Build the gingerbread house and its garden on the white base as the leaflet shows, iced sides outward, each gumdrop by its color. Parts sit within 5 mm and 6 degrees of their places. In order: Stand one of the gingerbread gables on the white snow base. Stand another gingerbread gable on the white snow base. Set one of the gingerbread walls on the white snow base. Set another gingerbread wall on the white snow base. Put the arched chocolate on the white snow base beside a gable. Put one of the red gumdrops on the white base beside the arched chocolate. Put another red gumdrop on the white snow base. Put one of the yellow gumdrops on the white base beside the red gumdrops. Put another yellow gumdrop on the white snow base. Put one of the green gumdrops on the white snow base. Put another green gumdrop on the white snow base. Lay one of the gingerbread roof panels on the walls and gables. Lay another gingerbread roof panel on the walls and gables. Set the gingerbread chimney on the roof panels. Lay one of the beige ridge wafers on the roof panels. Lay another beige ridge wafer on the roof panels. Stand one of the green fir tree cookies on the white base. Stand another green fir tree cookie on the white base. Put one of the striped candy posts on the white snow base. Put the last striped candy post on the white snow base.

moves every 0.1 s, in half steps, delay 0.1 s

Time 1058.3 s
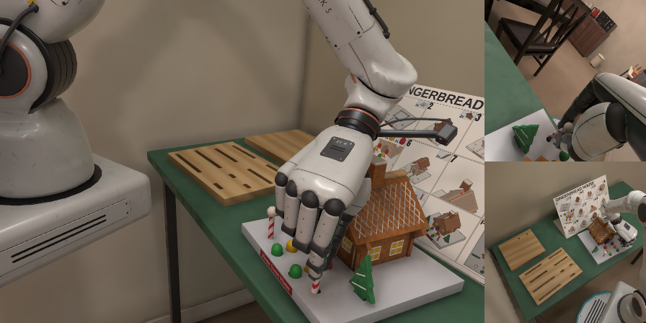C522 R531584360489599495440489421000t521551676i523577678m509564589r486560580l469560572e481451386

R498498499
R498498499
hold
hold
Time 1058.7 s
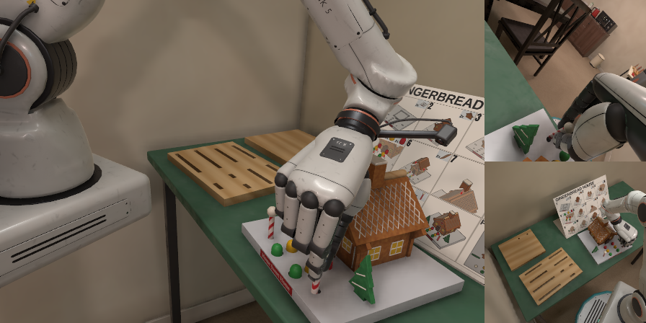C522 R531584360489599495440489421000t521551676i523577678m509564589r486560580l469560572e481451386

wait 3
R497496501
R499494502
R499494502
R501496503
R500498504
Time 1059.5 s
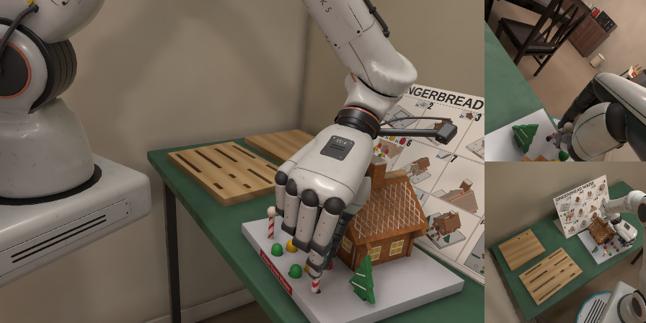C522 R531584360489599495440489421000t521551676i523577678m509564589r486560580l469560572e481451386

R499502502
R498506499
R498506499
R497506501
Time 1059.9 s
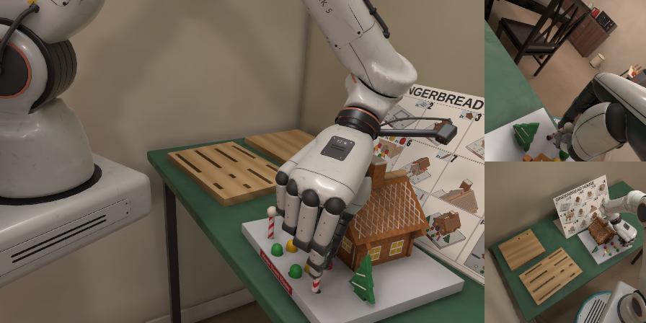C522 R531585360489599495440489421000t521551676i523577678m509564589r486560580l469560572e482451386

R497498501
hold
R498500499
hold
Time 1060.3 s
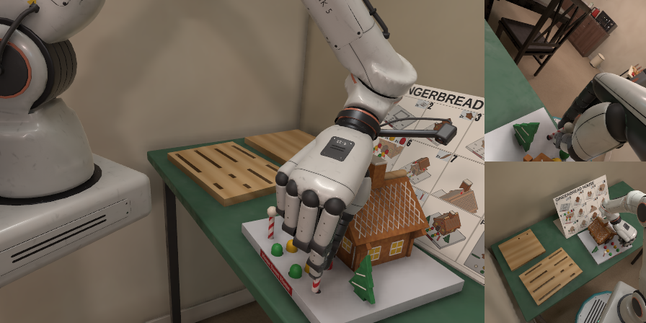C522 R531584360489599495440489421000t521551676i523577678m509564589r486560580l469560572e482451386

hold
hold
hold
R497494501
R496492500
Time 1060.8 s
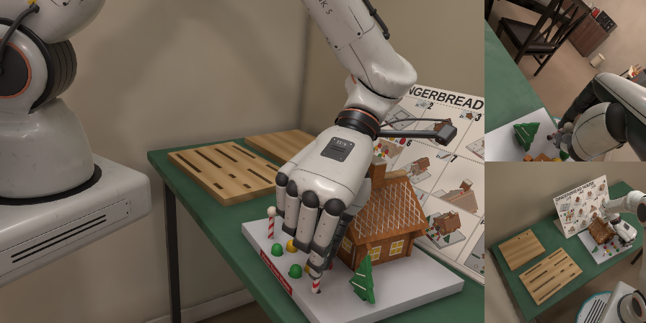C522 R531584360488599495440489421000t521551676i523577678m509564589r486560580l469560572e481451386

R494494500
hold
R496500499
R498504499
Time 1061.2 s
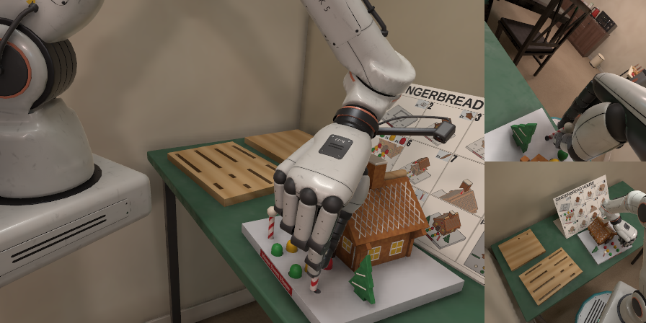C522 R531584360489599495440489421000t521551676i523577678m509564589r486560580l469560572e481450386

R498506499
R499506502
R498498499
R498498499
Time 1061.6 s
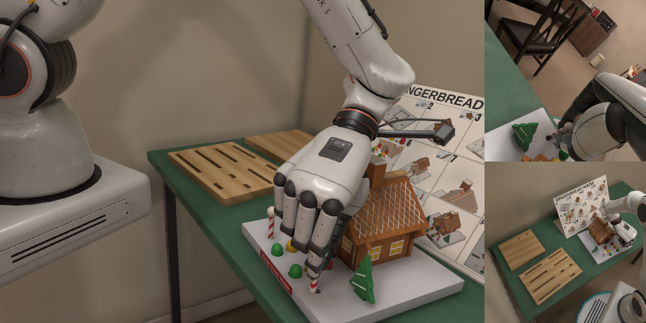C522 R531584360489599495440489421000t521551676i523577678m509564589r486560580l469560572e481451386

hold
hold
hold
hold
R497498501
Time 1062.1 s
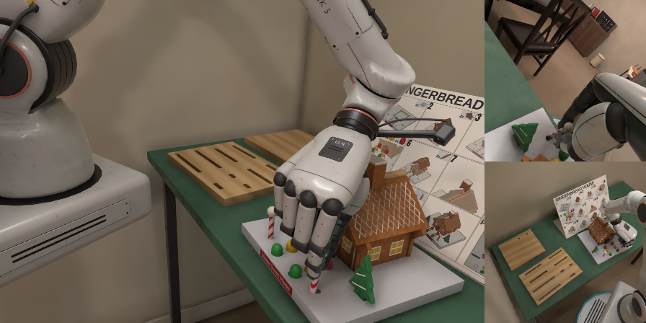C522 R531584360489599495440489421000t521551676i523577678m509564589r486560580l469560572e481451386

R497496501
R498494499
R499494497505500493500
R499496497507500488500
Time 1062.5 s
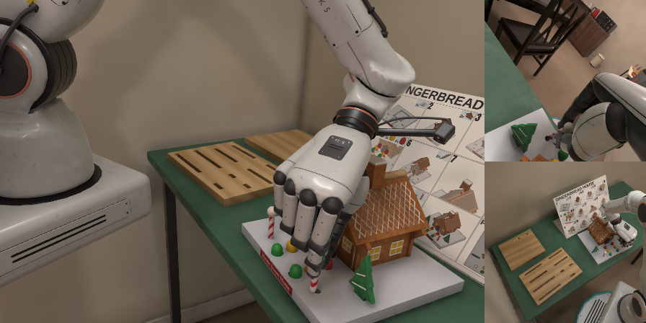C522 R531584360490599496440491421000t521551676i523577678m509564589r486560580l469560572e480450386

R497498497507500488500
R499498497505500491500
hold
R499498502501500498500
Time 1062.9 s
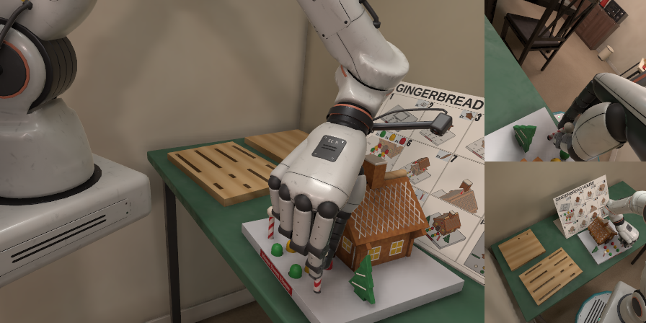C522 R531584360497600500439498421000t521551676i523577678m509564589r486560580l469560572e476447384

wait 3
R500498500
R500500500
R500502500
R500504500
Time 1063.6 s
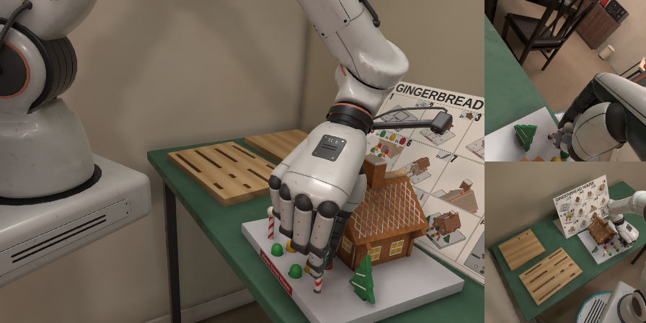C522 R531584360497600500439498421000t521551676i523577678m509564589r486560580l469560572e476447385

R498506499
R498506499
R498498499
hold
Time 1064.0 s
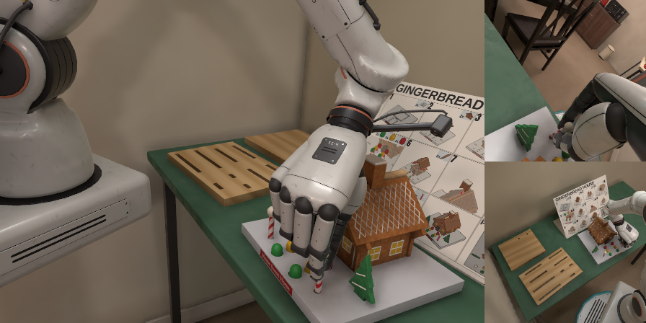C522 R532585360497600500439498421000t521551676i523577678m509564589r486560580l469560572e477447385

hold
hold
hold
hold
hold
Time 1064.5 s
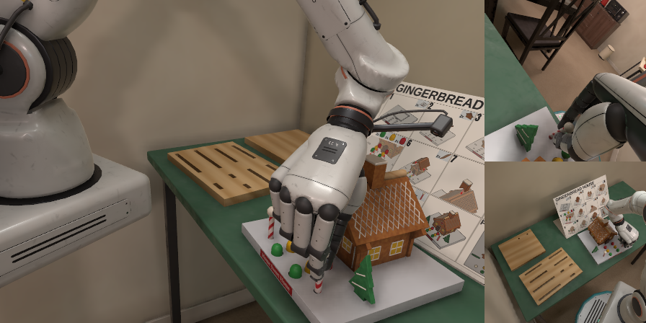C522 R531584360497600500439498421000t521551676i523577678m509564589r486560580l469560572e477447385

R497498501
hold
R497500501
R497504501
R497506501
R500504500
R500504500
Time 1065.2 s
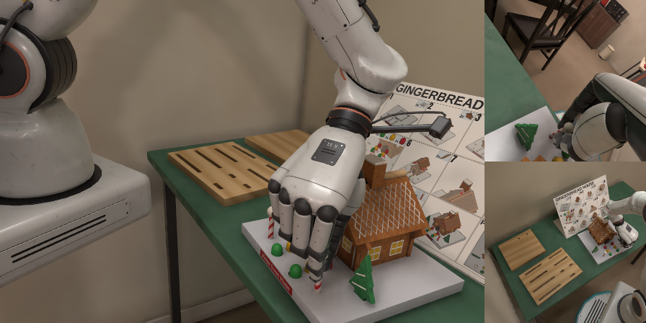C522 R531585360497600500439498421000t521551676i523577678m509564589r486560580l469560572e477448385

R498504499
R497504501
R497504501
R500504500
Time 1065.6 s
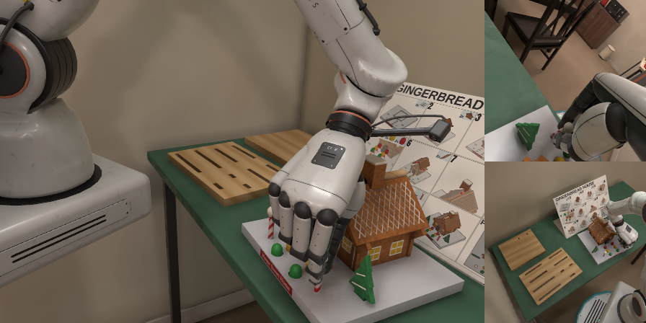C522 R531587360497600500439498421000t521551676i523577678m509564589r486560580l469560572e478448385

R500504500
R498504499
R497504501
hold
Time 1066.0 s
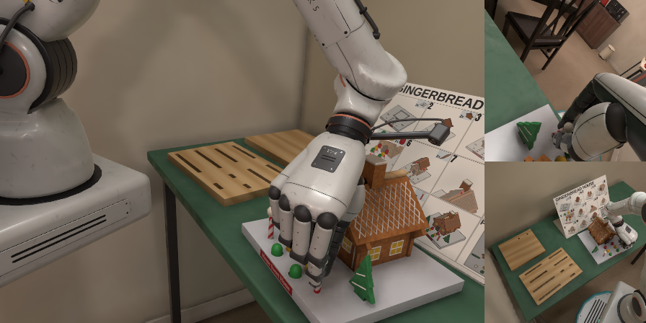C522 R531588360497600500439498421000t521551676i523577678m509564589r486560580l469560572e479449385

hold
hold
Rt501508498i502491497
Rt500503499i500497499
Rt500499500i500501500
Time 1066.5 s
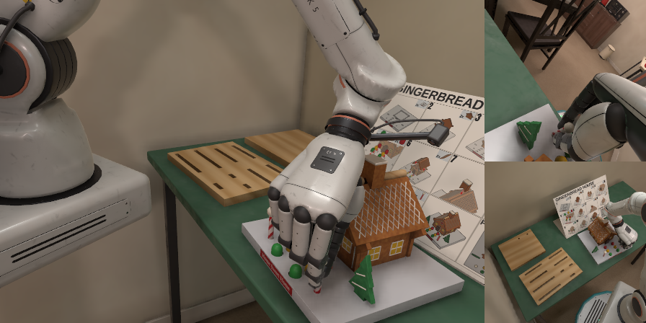C522 R531588360497600500439498421000t521551676i523577678m509564589r486560580l469560572e479449385

Rt500499500
Rt500498500i500502500
Rt500498500i499502500
Rt501494500i499508500m500499502r500499502l500499502
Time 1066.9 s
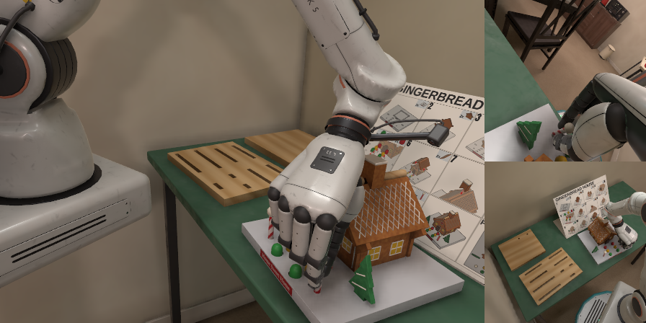C522 R531588360497600500439498421002t521548676i523579678m509564589r486560580l469560572e479449385

Rt500489500i498514500m500501505r500496504
Rt500489500i498515500m500500507r500498508l501497507
Rt500494500i499510500m500496508r500499506l501499504
Rt500499500i500504500m500498509r500500504l501498507
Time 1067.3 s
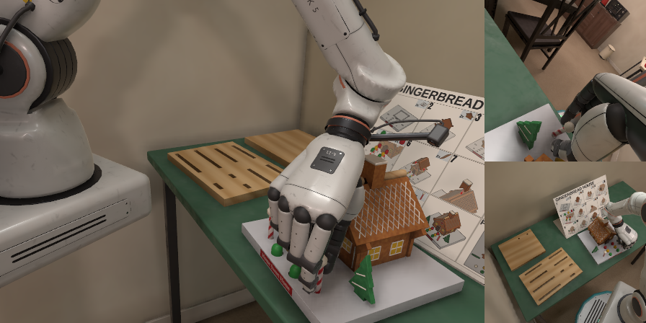C522 R531588360497600500439498421020t521537676i521594678m509563597r486558587l469557578e479449385

Rr500500503l501499506
R500496500m499502505r500500503
R500484500m499500503r500500503
R498468499r500500503l501500501
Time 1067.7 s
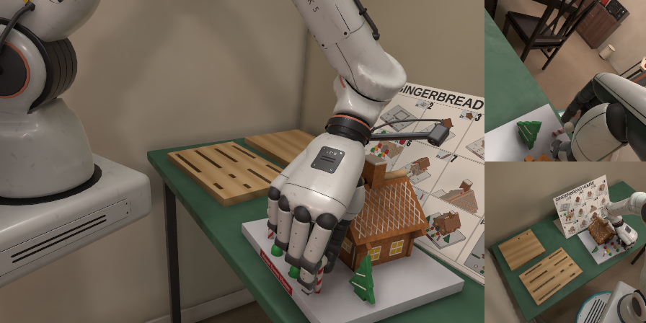C522 R532587360497600500439498421020t521538676i522596678m509562604r486557591l470556584e478448385

R498448499m500500502r500500503
R494434504500496500500m500500501
R487420519500482500500
R475414533500468500500
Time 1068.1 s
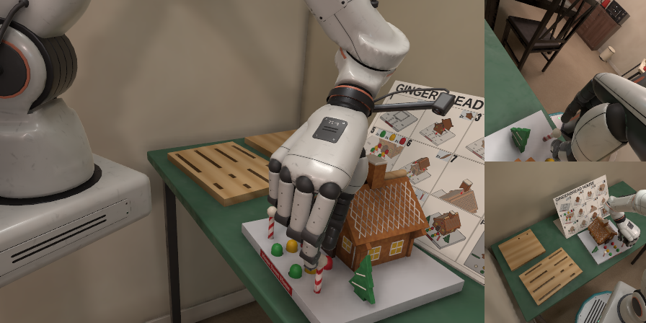C522 R530573362498600500444499417020t521538676i522596678m509562605r486557593l470556584e468442385

R468416546500458500500
R465422553499454502500
R464428555497454501500
R468434552500458500500
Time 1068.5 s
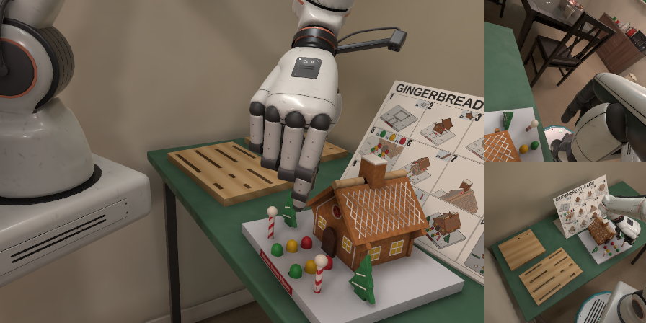C522 R523556372498600499474498403020t521538676i522596678m509562605r486557593l470556584e445433386

R470442546500464500500
R474452541499472502500
R480462537501478503500
R484470530501482503500
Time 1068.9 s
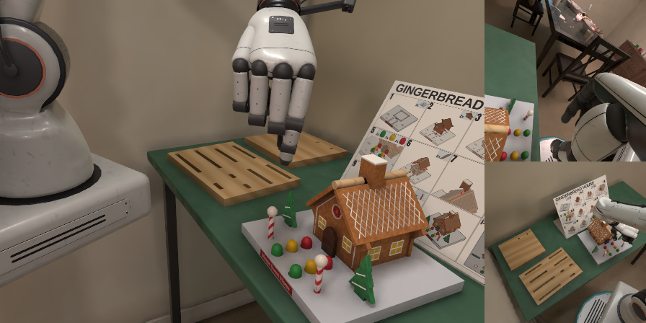C522 R518544382499600498497498400020t521538676i522596678m509562605r486557593l470556584e430431383

R488478521501488503500
R490484515502492501500
R495492507500496500500
hold
